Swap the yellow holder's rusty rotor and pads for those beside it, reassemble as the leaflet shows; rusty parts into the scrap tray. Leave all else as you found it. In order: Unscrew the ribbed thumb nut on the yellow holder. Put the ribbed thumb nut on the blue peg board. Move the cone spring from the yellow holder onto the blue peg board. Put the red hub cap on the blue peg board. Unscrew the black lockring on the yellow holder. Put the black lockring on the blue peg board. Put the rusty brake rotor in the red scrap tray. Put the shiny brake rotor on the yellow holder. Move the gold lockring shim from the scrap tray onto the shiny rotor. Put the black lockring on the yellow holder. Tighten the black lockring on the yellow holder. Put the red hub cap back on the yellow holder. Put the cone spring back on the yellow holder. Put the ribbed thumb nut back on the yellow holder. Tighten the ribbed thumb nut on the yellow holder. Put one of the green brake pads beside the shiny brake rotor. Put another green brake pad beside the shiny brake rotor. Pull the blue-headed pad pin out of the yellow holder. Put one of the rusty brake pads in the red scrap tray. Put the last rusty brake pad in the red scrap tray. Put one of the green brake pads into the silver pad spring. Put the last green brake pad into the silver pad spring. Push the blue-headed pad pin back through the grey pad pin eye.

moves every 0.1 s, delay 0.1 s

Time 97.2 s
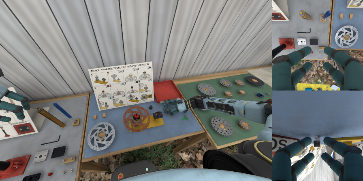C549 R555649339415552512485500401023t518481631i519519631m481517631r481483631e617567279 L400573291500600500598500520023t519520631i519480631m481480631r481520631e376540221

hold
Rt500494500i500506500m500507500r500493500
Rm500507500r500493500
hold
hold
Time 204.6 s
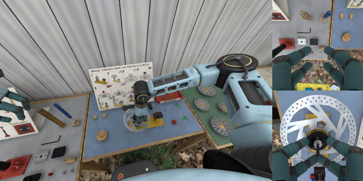C549 R509627312500600500493500600031t518477630i519524631m481505624r481495624e581548312 L400574290500600500598500520023t519520631i519480631m481480631r481520631e376540221

R497499488500576500500r500520488e497504501
R495499488500578500500e493501502
R493499490500578500500
R491499492500578500500
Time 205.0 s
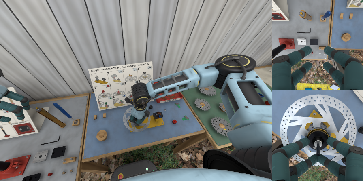C549 R507626309500600500569500572031t518477630i519524631m481505625r481495625e580549312 L400573290500600500598500520023t519520631i519480631m481480631r481520631e376540221

R490500494500578500500
R489499497500578501500t500527489r500519488
R489499499500578501500
R489499501500578501500i500459478m500481488e490504503
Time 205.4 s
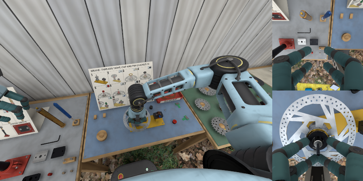C549 R504626307500600500600500494031t518477630i519524631m481505625r481495625e577550313 L400573290500600500598500520023t519520631i519480631m481480631r481520631e376540221

R490500504500578500500
R491500506500579500500
R493499508500578500500
R496499509500578500500t501527489r500518489
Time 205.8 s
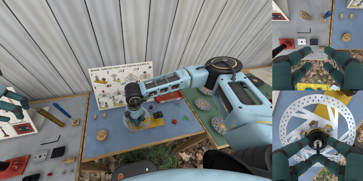C549 R500626309500600500560500420031t518477630i519524631m481505625r481495625e574552314 L400573290500600500598500520023t519520631i519480631m481480631r481520631e376540221

R498500510500578501500
R501500510501579500500
R503500510501579500500e504504499
R506500510500579500500e504501499
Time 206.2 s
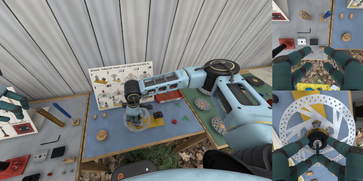C549 R500626313500600500479500402031t519477630i519524631m481505625r481495625e574554314 L400573290500600500598500520023t519520631i519480631m481480631r481520631e376540221

R508500508500578501500
R509500506500574500500t499527489i500461479m500482489r500517489
R507499504500554500500
R505500501500531500500
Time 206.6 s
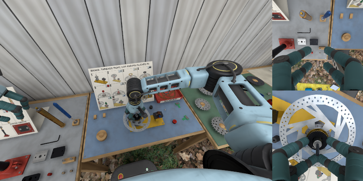C549 R502626316500600500413500450031t519477630i519524631m481505625r481495625e576554313 L400572290500600500598500520023t519520631i519480631m481480631r481520631e376540221

R502500500
hold
hold
hold
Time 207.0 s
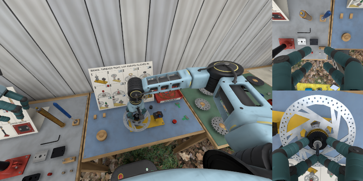C549 R502626316500600500406500467031t518477630i519524631m481505625r481495625e577555313 L400572290500600500598500520023t519520631i519480631m481480631r481520631e376540221

Rt500514496i500478492m500490495r500509495
Rt500499500i500499500m500501500r500501500
Rt500498500i500502500m500502500r500498500
Rt500496500i500504500m500504500r500496500
Rt500492500i500509500m500515503r500483503
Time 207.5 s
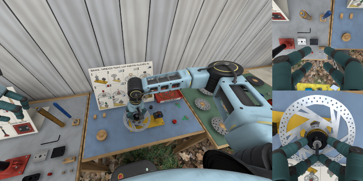C549 R502626316500600500406500467036t518474630i519526631m481508626r481494626e577555313 L400572291500600500598500520023t519520631i519480631m481480631r481520631e376540222

Rt501490500i500510500m500519504r500480504
Ri500505500m500519504r500480504
R501499499t501500501i500501500m500513503r500486503
Rm500508502
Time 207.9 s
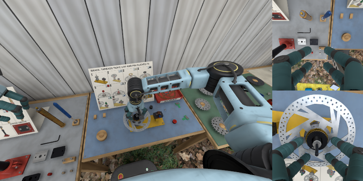C549 R502626316500600500406500467053t519464631i519534631m481525630r481475629e577555313 L400572291500600500598500520023t519520631i519480631m481480631r481520631e376540221

hold
R499499498500488500500r500497501
R496500496500465500500m500502500
R494500494500443500500
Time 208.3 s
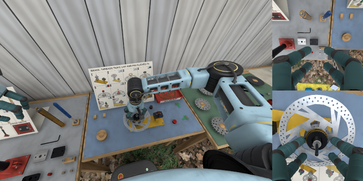C549 R502626316500600500408500461049t519468631i519533631m481531631r481469631e577555313 L400572291500600500598500520023t519520631i519480631m481480631r481520631e376540221

R493500492500430500500
R494499490500425500500e492495502
R496499488500424500500e493493502
R499499487500423500500
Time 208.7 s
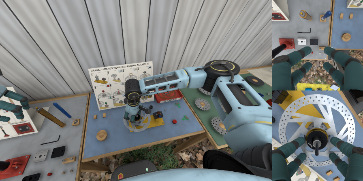C549 R500626314500600500459500409049t519468631i519533631m481532631r481468631e575555314 L400573290500600500598500520023t519520631i519480631m481480631r481520631e376540221

R502500487500423500500
R504499488500423500500
R507500488500423500500
R509500490500422500500e505493499
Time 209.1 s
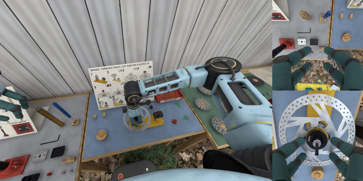C549 R500625310500600500542500409049t519468631i519533631m481532631r481468631e574552314 L400572291500600500598500520023t519520631i519480631m481480631r481520631e376539222

R510500491500422500500
R511499494500422500500
R513500496500423500500
R513500499500423500500
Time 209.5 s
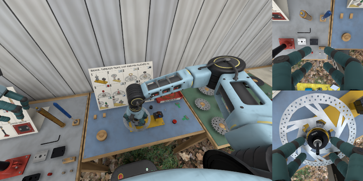C549 R503626307500600500596500473049t519468631i519533631m481532631r481468631e576551314 L400573291500600500598500520023t519520631i519480631m481480631r481520631e376540222

R513500501500423500500e511494497
R512500503500423500500e509493497
R511499506500423500500e508493498
R510499508500422500500e507494497
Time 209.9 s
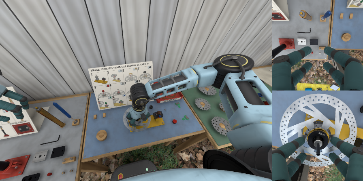C549 R506626308500600500584500555049t519468631i519533631m481532631r481468631e579548313 L400572291500600500598500520023t519520631i519480631m481480631r481520631e376539222

R508499510500422500500e506496498
R505500511500422500500e503497499
R502499512500423500500e500496500
R501500510500436500500
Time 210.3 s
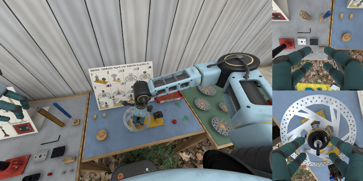C549 R508626311500600500513500599049t519468631i519533631m481532631r481468631e581548312 L400573291500600500598500520023t519520631i519480631m481480631r481520631e376540222

R500500506500458500500
hold
hold
hold
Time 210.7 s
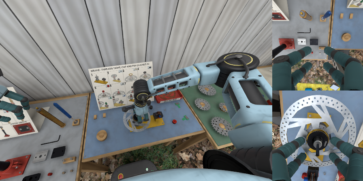C549 R508627314500600500467500594049t519468631i519533631m481532631r481468631e581547312 L400573291500600500598500520023t519520631i519480631m481480631r481520631e376540221

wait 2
Rt500507500i500494500m500494500r500506500
Rt500513500i500488500m500488500r500512500
Ri500488500m500488500r500512500
Rt500504499i500494499m500494499r500506499
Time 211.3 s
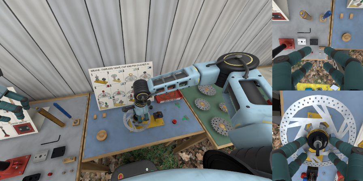C549 R508627314500600500466500594039t519473632i519529631m481528631r481472631e581547312 L400573291500600500598500520023t519520631i519480631m481480631r481520631e376540221

R502500499500504500500t500505497i500492497m500494498r500506497
R502500496500524500500t500510497i500486496m500491497r500510497
R502500492500547500500t500512497i500485496m500490497r500511497
R501500489500565500500i500484497m500491498r500509498
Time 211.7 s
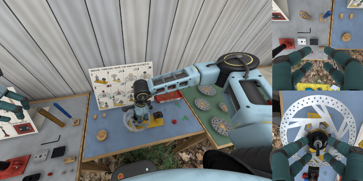C549 R508627313500600500472500596034t519476631i519525631m481519630r481481629e581547312 L400573291500600500598500520023t519520631i519480631m481480631r481520631e376540221

R499500488500574500500t500513497i500483496m500493498r500507498e497501501
R497500488500577500500i500481495m500495498r500505498e496503501
R495500489500578500500t500514496i500480494m500495498r500505498e495503502
R493500490500578500500t500515495i500479493m500496498r500504498e492507503
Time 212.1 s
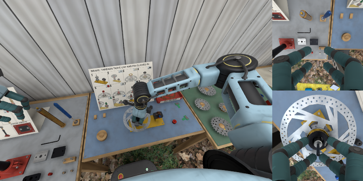C549 R508627310500600500545500589033t519477631i519525631m481510627r481491627e581548312 L400573291500600500598500520023t519520631i519480631m481480631r481520631e376540222

R491500492500578500500i500477492m500496498r500504498e490507504
R490500495500578500500t500516495i500476492m500496498r500504498e489506504
R489500497500578500500t500517495i500475491m500495498r500505498e489507504
R489500499500578501500t500518494i500474490m500494497r500506497e490506503
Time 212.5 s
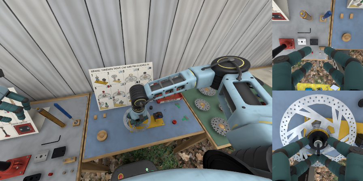C549 R505627308500600500597500524032t519477631i519525631m481507626r481494626e578551313 L400574291500600500598500520023t519520631i519480631m481480631r481520631e376540221

R490500502500578501500i500472490m500493497r500507497e490505502
R491500504500578500500t500519493i500471489m500492496r500508496
R492500506500578500500t500520493i500470488m500491496r500509496
R494500508500578500500t500521492i500469487m500490495r500510495
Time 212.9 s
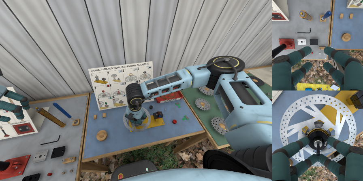C549 R501626308500600500581500442032t519477631i519525631m481506626r481494626e575551314 L400573290500600500598500520023t519520631i519480631m481480631r481520631e376540221

R496500509500578501500i500470488m500491496
R498500510500578501500t500520493r500509496
R501500510500578501500i500471488m500492496r500508496e501505499
R503500510500578500500e504504499
